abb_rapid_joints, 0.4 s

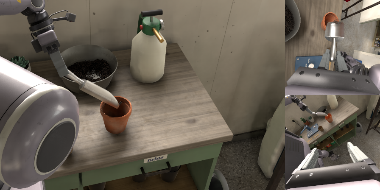R joints 57 38 -27 127 -79 89 13, 338 -87 1157, 3 76 -65, 92 -28 -28, 94. L joints 58 120 -78 98 -39 71 -32, 246 537 1016, 28 -50 -82, -4 -86 51, 21. Torso joints 419. Camera 157 -379 1783, 26 68 -69, 95 -30 6
T_ROB_R: MoveAbsJ [56.5,38.1,-26.8,127.3,-79.3,88.6,13.0], vmax, fine, tool0;
T_ROB_R: g_MoveTo 94.0;
T_ROB_L: MoveAbsJ [57.9,120.0,-78.2,98.1,-39.2,71.4,-32.4], vmax, fine, tool0;
T_ROB_L: g_MoveTo 21.4;
Set_torso [418.6];

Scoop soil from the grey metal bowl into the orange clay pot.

T_ROB_L: MoveAbsJ [55.4,115.3,-79.3,90.0,-29.0,78.2,-21.7], vmax, fine, tool0;
T_ROB_L: g_MoveTo 0.0;
